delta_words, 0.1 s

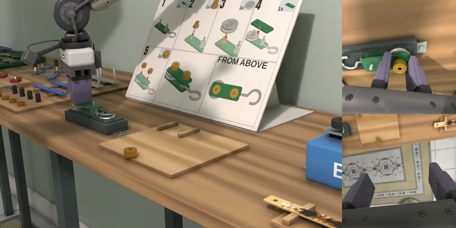R -85 -15 576, 28 92 29, 69 3 -73, 94. L -202 236 984, 0 100 0, -38 0 92, 28. Camera 291, -1 28 96, 100 4 0

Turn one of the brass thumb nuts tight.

R right 0 L away 1 ccw 25 open 8
